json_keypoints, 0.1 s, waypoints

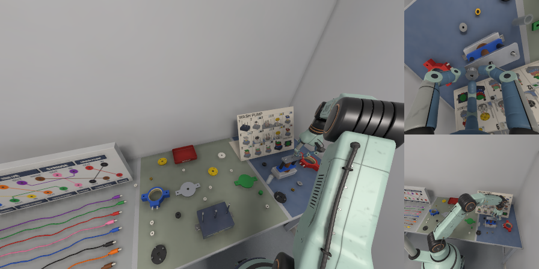R 351 -477 161, 0 0 -100, 85 53 0, 27, tips 0 -21 146, 21 10 147, -17 11 146. Base. Camera 52 183 700, 73 -24 -64, -32 -95 0
{"arm": {"points": [351.7, -476.5, 280.6, 331.6, -489.0, 160.6, 371.4, -464.0, 160.5], "thumb": [0.0, -21.1, 146.0], "index": [20.9, 10.3, 147.1], "middle": [-16.8, 11.0, 145.6]}, "base": [0.0, 0.0, 0.000]}

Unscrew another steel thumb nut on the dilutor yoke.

{"arm": {"points": [351.9, -476.4, 280.8, 327.5, -478.3, 160.9, 375.8, -474.4, 160.8], "thumb": [0.0, -21.0, 146.0], "index": [19.9, 11.3, 147.1], "middle": [-18.8, 11.0, 146.7]}, "base": [-0.2, 0.1, -0.001]}
